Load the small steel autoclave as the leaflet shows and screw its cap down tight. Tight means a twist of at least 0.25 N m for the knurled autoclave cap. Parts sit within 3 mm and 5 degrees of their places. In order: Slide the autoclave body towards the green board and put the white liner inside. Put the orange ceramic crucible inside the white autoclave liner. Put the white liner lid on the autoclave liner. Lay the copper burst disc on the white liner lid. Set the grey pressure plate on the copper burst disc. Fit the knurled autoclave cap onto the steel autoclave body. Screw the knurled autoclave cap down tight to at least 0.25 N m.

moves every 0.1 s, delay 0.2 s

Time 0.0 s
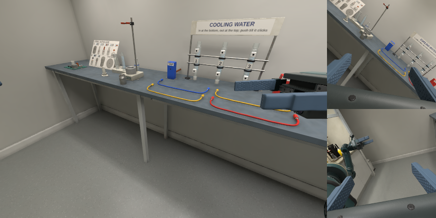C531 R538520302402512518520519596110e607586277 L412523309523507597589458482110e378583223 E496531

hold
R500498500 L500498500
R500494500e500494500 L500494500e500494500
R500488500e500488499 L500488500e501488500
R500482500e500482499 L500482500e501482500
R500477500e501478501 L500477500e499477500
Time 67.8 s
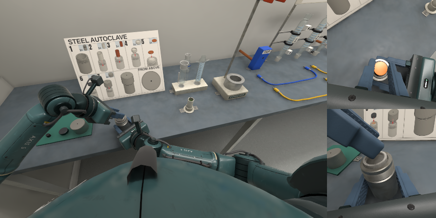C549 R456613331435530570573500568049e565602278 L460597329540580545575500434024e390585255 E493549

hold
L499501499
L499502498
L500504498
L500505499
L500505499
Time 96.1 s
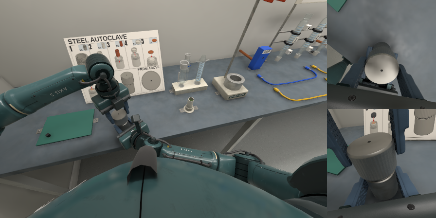C549 R456613331435530570573500568049e565602279 L459600327500600500570500571058e396556286 E493549

L500499500500531500500
L500499500500542500500
L500500500500546500500
L500499500500546500500
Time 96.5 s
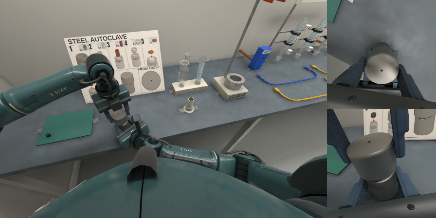C549 R456613331435530570573500568049e565602279 L459600327500600500592500539057e396555287 E493549

L501499500500546500500
L501499500499546500500
L501499500499547500500
L501499500499546499500
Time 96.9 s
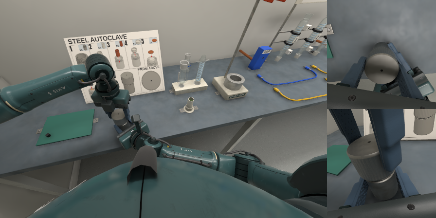C549 R456613331435530570573501568049e565602278 L459600327499600500596501472057e395552287 E493549

L501499500499546499500
L502498500499546500500
L502498499499546500500
L502499499499546500500
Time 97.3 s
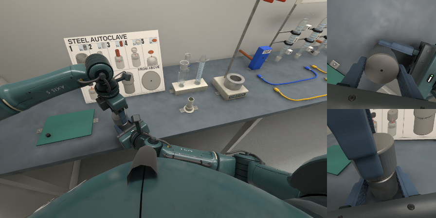C549 R456613331435530570573501568049e565602278 L458600327499600500556501417057e395551287 E493549

L502499499499547500500
L502498499499547500500
L502498499499546500500
L502498499499546500500
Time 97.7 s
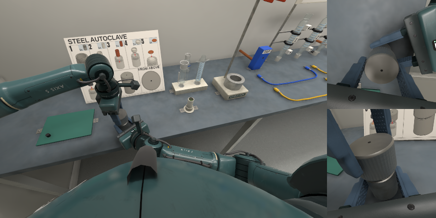C549 R456613331435530570573501568049e565602278 L458600327500600501482501402057e394549287 E493549

L502498498499546500500
L502498498499546500500
L502498498498546500500
L502498498498547500500
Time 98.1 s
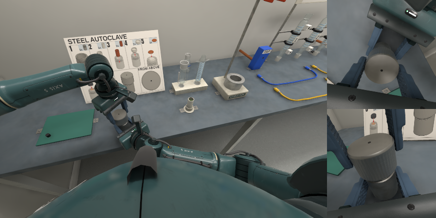C549 R456613331435529570573500568049e565602278 L458600327500600501424501435057e394548287 E493549

L501498498499547500500
L501498498499547500500
L501497498499546501500
R500499501 L501498499499546501500
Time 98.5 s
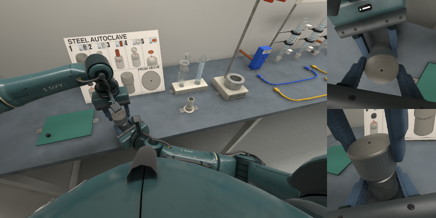C549 R456613331435530570573500568049e565602278 L459600327500600501400501490057e394546287 E493549

L501498499499546501500
L501498499499546500500
L501498499500543500500
L501498499500527500500
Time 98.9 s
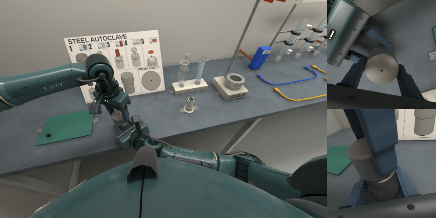C549 R456613331435530570573500568049e565602278 L459600327500600500417500556057e394545288 E493549

hold
hold
hold
L500497499500500500510
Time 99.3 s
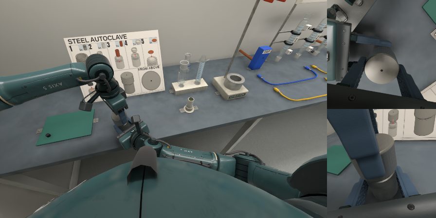C549 R456613331435530570573500568049e565602278 L459600327500600500433500574057e394545288 E493549

hold
hold
L500501500
L500501500500489500500
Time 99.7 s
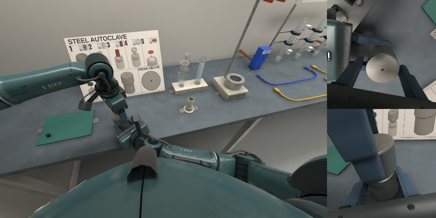C549 R456613331435531570573500568049e565602279 L459600327500600500433500574067e394544288 E493549

L500500500500471500500
L500500500500459500500
L500500500500455500500
L500500500500454500500
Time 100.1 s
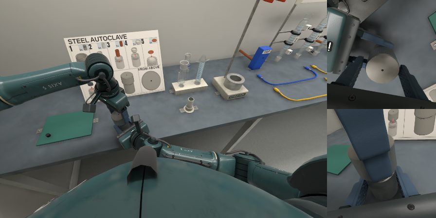C549 R456613331435530570573500568049e565602279 L459600327500600500411500545067e394545288 E493549

L500500500500454500500
L500500500500454500500
L500500500501454500500
L500500500501454500500
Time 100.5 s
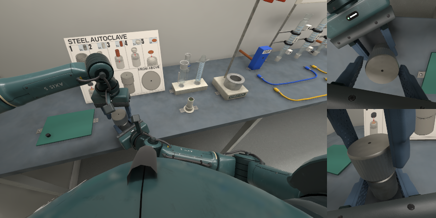C549 R456613331435530570573500568049e565602279 L459600327500600500402500478067e394547288 E493549

L500500499500454500500
L501500500500454500500
L501500500501454500500
L500500500501454499500
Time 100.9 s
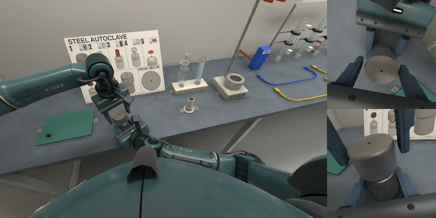C549 R456613331435530570573500568049e565602279 L459600327500600500439500421067e395549288 E493549

L500500500500454499500
L500500500500454500500
L500500500500454500500
L500500500500455500500
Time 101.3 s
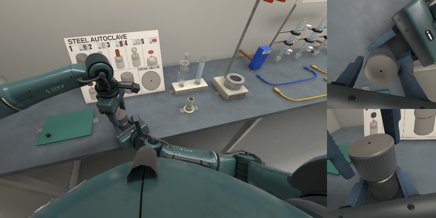C549 R456613331435530570573500568049e565602278 L459600327500600500503500400067e395551287 E493549

L500500500501454500500
L501500499501454500500
L500499499500454500500
L500500500500455500500
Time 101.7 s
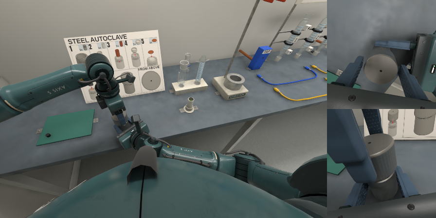C549 R456613331435530570573500568049e565602279 L459600327500600500572500431067e395553287 E493549

L500500500500454500500
L500500500501454500500
L500500500501454500500
L500500500500454500500
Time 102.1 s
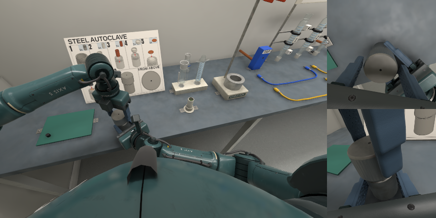C549 R456613331435530570573500568049e565602278 L459600327500600500600500492067e396555286 E493549

L500500500500454500500
L500500500500454500500
L500500500500456500460
L500500500500471500460
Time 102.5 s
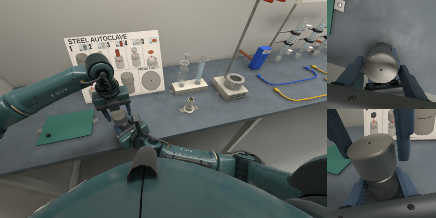C549 R456613331435530570573500568049e565602278 L459600327500600500587500550067e397558286 E493549

L500500500501489500460
L501500500501498500490
L500500500500500500490
L500501500500501500490
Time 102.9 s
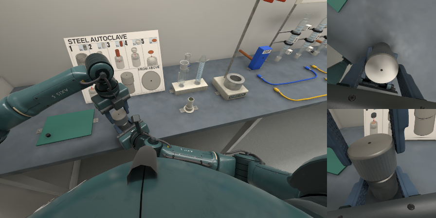C549 R456613331435530570573500568049e565602278 L459600327500600500571500571057e397559286 E493549

hold
L500502500
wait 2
L500501500500502500500
L500501500500517500500
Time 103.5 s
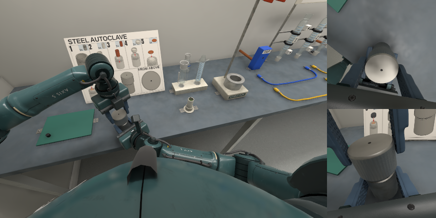C549 R456613331435530570573500568049e565602279 L459600327500600500571500570057e397559286 E493549

L500501499500535500500
L501501499500544500500
L501501500500546500500
L501502500500547500500
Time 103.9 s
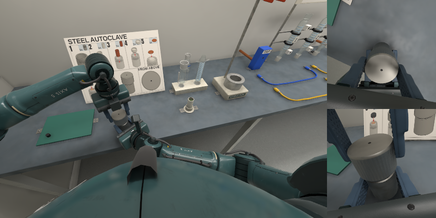C549 R456613331435530570573500568049e565602278 L459600327500600500594500535057e396557286 E493549

L501501500499546500500
L501501500499546500500
L501501500499546499500
L501501499499546499500
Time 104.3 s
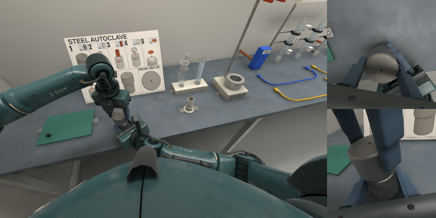C549 R456613331435530570573501568049e565602278 L459600327499600500594501467057e396555287 E493549

L501501499499546500500
L502501499499546500500
L502501499499546500500
L502501499499547500500
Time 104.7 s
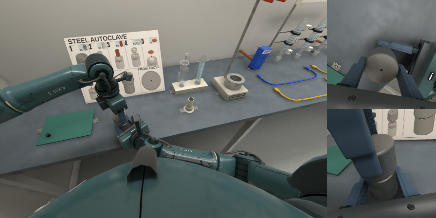C549 R456613331435530570573501568049e565602278 L458600327500600501552501415057e395553287 E493549

L502501499499547500500
L502501499499546500500
L501501499499546500500
L501501499499547500500
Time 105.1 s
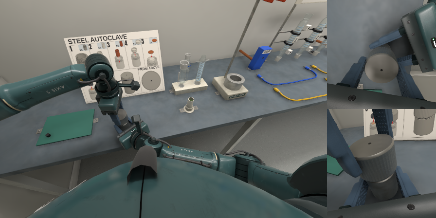C549 R456613331435530570573501568049e565602278 L459600327500600501486501401057e395551287 E493549

L502501499499546500500
L502501499499546501500
L501501498499546501500
L501501498499546500500
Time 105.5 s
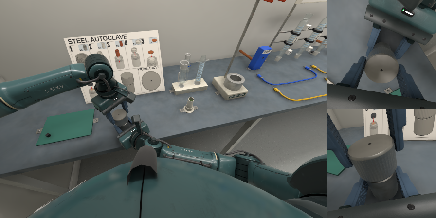C549 R456613331435530570573501568049e565602278 L459600327500600501426501433057e394549287 E493549

L501501498499547500500
L501501499499547501500
L501501499499546501500
L501501499499546501500
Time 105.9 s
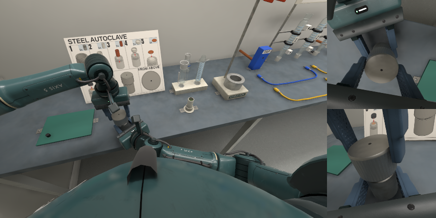C549 R456613331435529570573500568049e565602278 L459600327500600501400500504057e394547287 E493549

L501501498499546501500
L501501498500546501500
L500501499500539501500
L500501499499522500500
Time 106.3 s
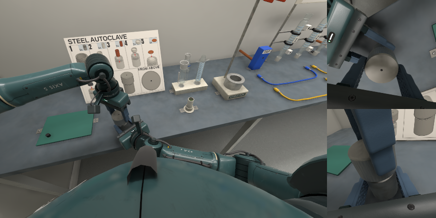C549 R456613331435529570573500568049e565602278 L459600327500600500420500560057e394546288 E493549

hold
hold
L501501499500500501510
hold
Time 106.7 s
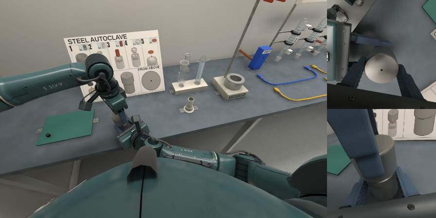C549 R456613331435530570573500568049e565602278 L459600327501600500433500574057e394546288 E493549

hold
hold
L500499500500498500500
L500499500500484500500
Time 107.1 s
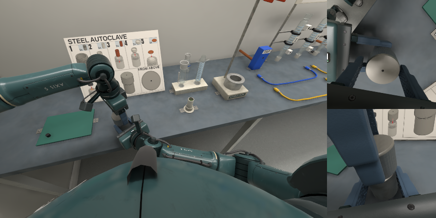C549 R456613331435530570573500568049e565602279 L459601327500600500433500574067e394546288 E493549

L500499500501466500500
L500500500501457500500
L499500500500455500500
L499500500500454499500
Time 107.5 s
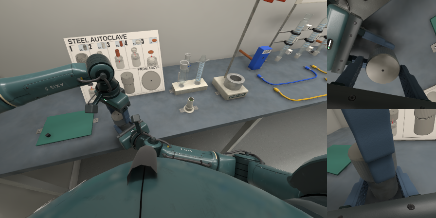C549 R456613331435530570573500568049e565602279 L459600327500600500406500533067e394547288 E493549

L500500500501454499500
L500500499501454500500
L500500499500454500500
L501500500500454500500
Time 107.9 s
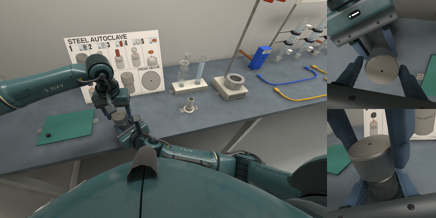C549 R456613331435530570573500568049e565602279 L459600327500600500404500473067e394548287 E493549

L500500500500454500500
L500500500500454500500
L500500500501454500500
L500500500501454500500
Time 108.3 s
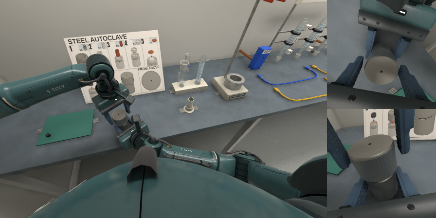C549 R456613331435530570573500568049e565602279 L459600327500600500450500413067e395550287 E493549

L500500499500454500500
L500500500500454499500
L500500500501454500500
L500500500501454500500
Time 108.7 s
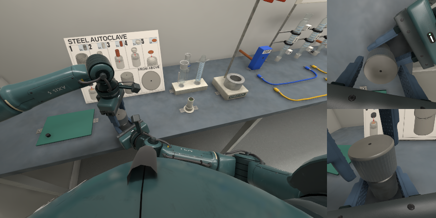C549 R456613331435530570573500568049e565602278 L459600327500600500508500400067e395552287 E493549

L501500500501454500500
L500500500500455500500
L500500499500455500500
L500500499500453500500
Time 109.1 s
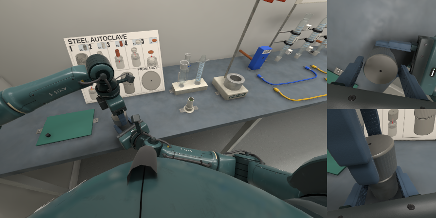C549 R456613331435530570573500568049e565602279 L459600327500600500575500434067e396555287 E493549

L500500500501454500500
L500499501501454500500
L500500500500454500500
L500500499500454500500
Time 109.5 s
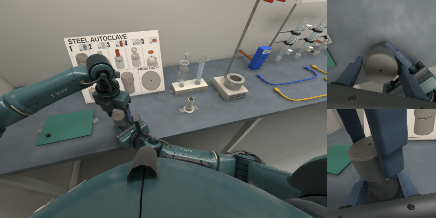C549 R456613331435530570573500568049e565602279 L459600327500600500599500489067e396557286 E493549

L500500500501454500500
L500500500501455500500
L500500500500460500460
L500500499500476500460
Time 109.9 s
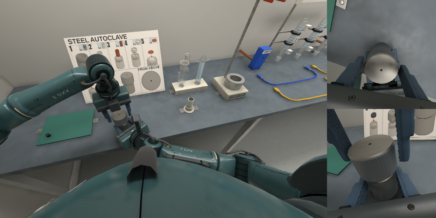C549 R456613331435530570573500568049e565602279 L459600327500600500584500554067e397560286 E493549

L500500500500492500460
L500500500500500500490
L500500500500501500490
L500501500500500500490
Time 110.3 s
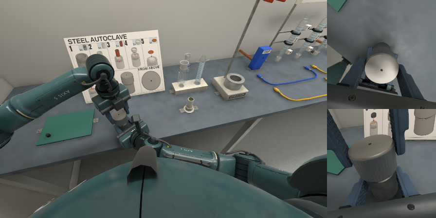C549 R456613331435530570573500568049e565602279 L459600327500600500571500571058e398561286 E493549

hold
L500502500
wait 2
L500501500500506500500
L500501500500524500500
L500501500500539500500
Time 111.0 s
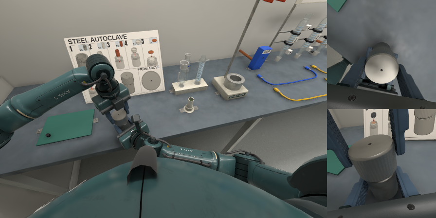C549 R456613331435531570573500568049e565602279 L459600327500600500576500565058e398561286 E493549

L500501500500546500500
L500501500500548500500
L501501500500548500500
L501501500500547500500
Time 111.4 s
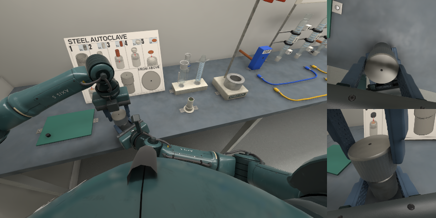C549 R456613331435531570573500568049e565602279 L459600327500600500599500512058e396558286 E493549

L501501500499546500500
L501501500499547500500
L501501499499547500500
L501501499499547500500
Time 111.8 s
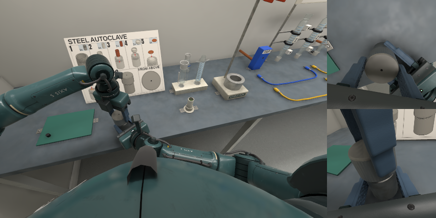C549 R456613331435530570573501568049e565602278 L459601327499600500584501445058e396556286 E493549

L502501499499547500500
L502501499499548500500
L502501499499547500500
L502501499499547500500
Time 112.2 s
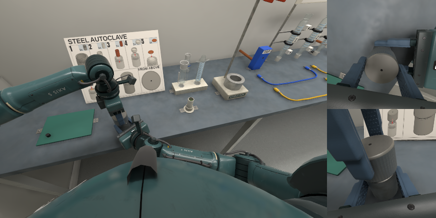C549 R456613331435530570573501568049e565602278 L458601327500600501519501402058e395553287 E493549

L502501499499547500500
L502501499499547500500
L502501499499547501500
L502501498499547501500
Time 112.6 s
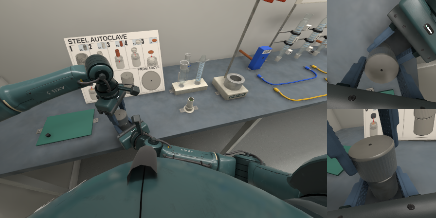C549 R456613331435530570573501568049e565602278 L458601327500600501460501409058e394551287 E493549

L501501498499547501500
L501502498499547500500
L501502498499547501500
L501501498499543501500
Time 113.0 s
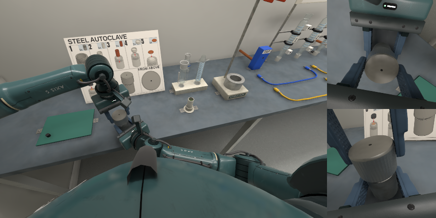C549 R456613331435529570573500568049e565602278 L459601327501600501410501456058e394549287 E493549

L501501498499531501500
L501501498499519501500
L501501498499514501500
L501502498499513501500
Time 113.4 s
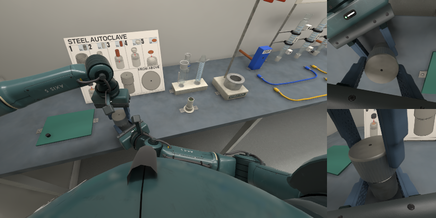C549 R456613331435529570573500568049e565602278 L459601327500600501400500505058e394548287 E493549

L500501498499513500500
L500501498500514501500
L501502498500514501500
L501502498499513501500
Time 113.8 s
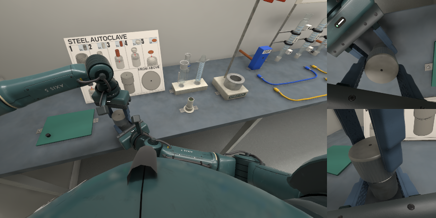C549 R456613331435530570574500568049e565603278 L459601327500600501403500523058e394548287 E493549

L500502498499510501500
L500501498499507500500
L500501498500506500500
L500501498500506501500
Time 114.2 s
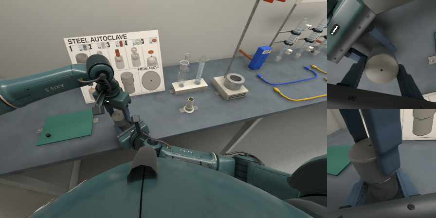C549 R456613331436530571574500567049e565603278 L459601327501600500406500533058e394547287 E493549

L500502499500506501500
L499502499499506501500
L499501499500507501500
L499501499500507501500
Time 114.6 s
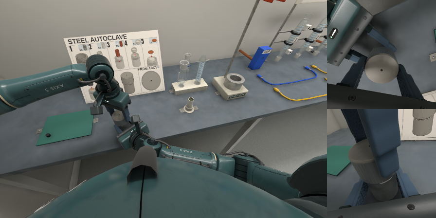C549 R456613331436530571574500567049e564603278 L459601327501600500408500540058e394547288 E493549

R500499500500500500500 L500500500500499500500
hold
hold
hold
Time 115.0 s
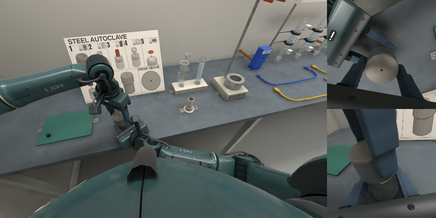C549 R456613331436530570574500567049e565603278 L459601327501600500409501541058e394547287 E493549

hold
L500500500500498500516
hold
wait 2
R500500500501500501521 L500498500
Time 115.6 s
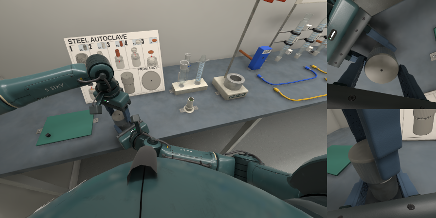C549 R456613331436531571574500567049e564603278 L459601327501600500408501540073e394547288 E493549

R501499499 L500495500
R503499497 L500489500
R507499492500500500500 L499481499
R512497487 L497475496
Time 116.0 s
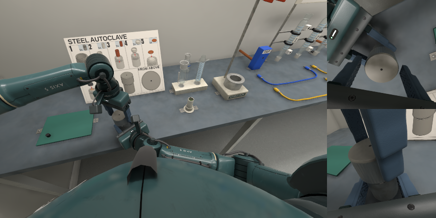C549 R456613331436530571574500567049e565603278 L459599327501600500408501539074e394546288 E493549

R516496483 L492472489
R520494482 L487472483
R525493484 L482474479
R528489488 L482478479
